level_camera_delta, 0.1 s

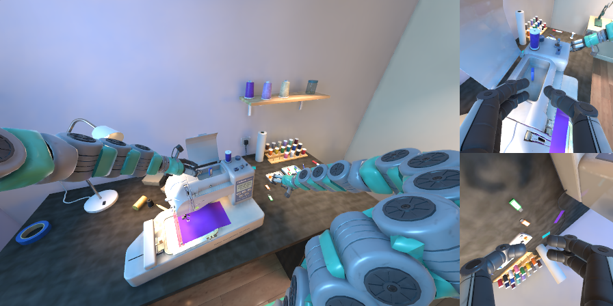R 271 602 633, -28 71 64, -86 -49 16, 29, tips 0 -23 130, 12 22 131, -12 22 131. L -146 414 524, 59 59 56, 69 0 -73, 22, tips 0 20 145, 12 -19 146, -12 -19 146. Camera 763, 0 53 85, 100 0 0

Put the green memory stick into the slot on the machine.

R495536516502491484499t500500500i500500500m500500500 L500500500500500500501i500500500m500500500
